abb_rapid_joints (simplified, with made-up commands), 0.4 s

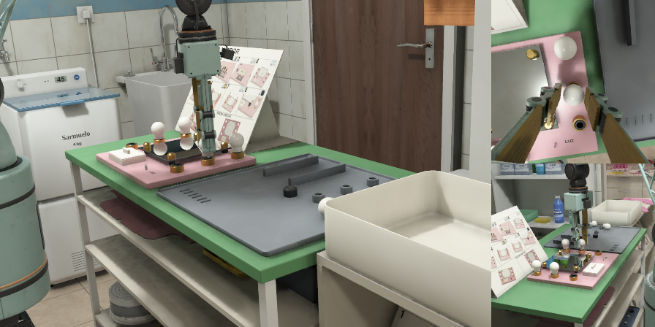R joints 29 23 130 0 27 169, 512 -266 83, 0 0 -100, -31 -95 0, 47. Torso joints 51. Base. Camera -170 -1557 430, 50 82 -27, 84 -54 -7
MoveAbsJ [28.9,23.0,129.8,-0.1,27.1,169.4], v10, fine, tool0;
g_MoveTo 46.6;
Set_torso [50.6];
Set_base [0.0,0.0,0.0];

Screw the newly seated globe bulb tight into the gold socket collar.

MoveAbsJ [28.9,23.0,129.8,-0.1,27.1,147.4], v10, fine, tool0;
Set_base [0.0,-0.1,0.0];
